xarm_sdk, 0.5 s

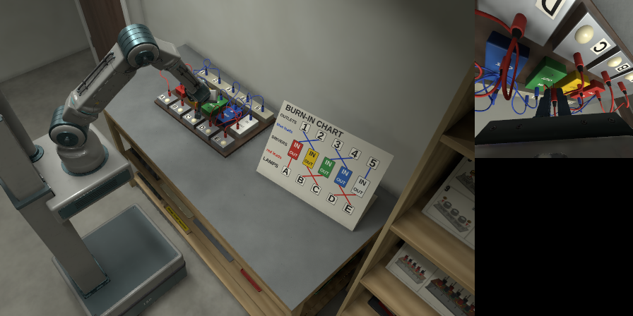R 608 -19 99, 48 43 -76, -67 74 -1, 11. Base. Camera -138 -1042 1164, 44 49 -75, 74 -67 -1
arm.set_servo_cartesian([608.4, -19.3, 99.2, -179.6, 40.3, -137.6])
arm.set_gripper_position(84)
base.move(0.0, 0.0, 0.0)

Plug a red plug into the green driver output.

arm.set_servo_cartesian([608.9, -19.6, 83.6, -179.7, 40.2, -137.7])
arm.set_gripper_position(0)
